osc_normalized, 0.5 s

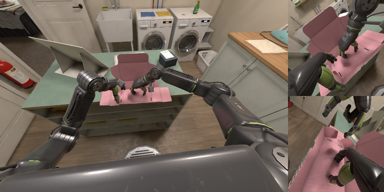R 490 -17 867, 1 -1 -100, 28 96 0, 50, tips 16 13 124, 23 80 125, 6 77 124, -10 41 62, -22 40 56. L 429 91 955, -10 -11 -99, -96 27 6, 83, tips 15 2 125, 23 -96 126, 6 -96 125, -10 -40 66, -21 -39 60. Base. Head -6 55. Camera 91 -8 1403, 57 -6 -82, -11 -99 0

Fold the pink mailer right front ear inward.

[0.003, -0.004, -0.002, 0.000, 0.000, 0.000, 0.26, 0.000, 0.000, 0.000, 0.000, 0.000, 0.000, 0.000, 0.000, 0.000, 0.000, 0.000, 0.000, 0.000, 0.000, 0.000, -0.083, -0.190, -0.046, 0.196, 0.293, 0.073, -0.74, 0.000, 0.000, 0.000, 0.000, 0.000, 0.000, 0.000, 0.000, 0.000, 0.000, 0.000, 0.000, 0.000, 0.000, 0.000, 0.000, 0.000, 0.000, 0.000, 0.000]
